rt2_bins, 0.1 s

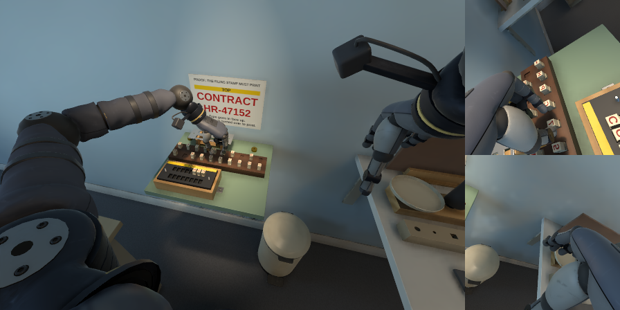R 424 -38 1128, 0 0 -100, 100 0 0, 96, tips 15 -12 123, 21 106 124, 4 106 125, -13 107 122, -28 104 102. L 521 354 892, -1 0 -100, -44 90 1, 11, tips 15 -29 125, 15 -66 126, 6 -44 73, -10 -40 66, -21 -40 59. Camera 121 44 1350, 62 38 -69, 52 -85 0

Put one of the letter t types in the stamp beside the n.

0 128 128 128 128 128 128 0 128 128 128 128 128 128 128 128 128 128 128 128 128 128 128 134 126 128 128 128 159 226 128 128 128 128 128 128 128 128 128 128 128 128 128 129 129
